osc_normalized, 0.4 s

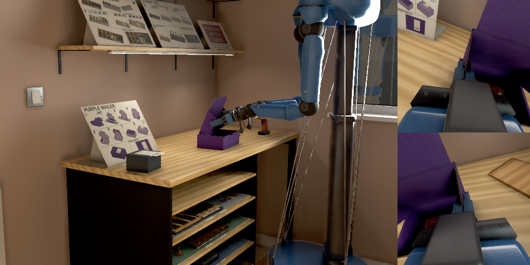R 502 -168 137, 86 -35 -37, -39 -92 -4, 6. L 558 27 138, 91 -17 -37, -17 -98 4, 6. Base. Camera 279 2450 493, 14 -98 -16, -99 -15 1

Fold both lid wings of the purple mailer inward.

[-0.055, 0.013, -0.076, -0.089, -0.229, 0.032, 1.00, -0.053, 0.021, -0.074, -0.052, -0.238, -0.021, 1.00, 0.000, 0.000, 0.000]
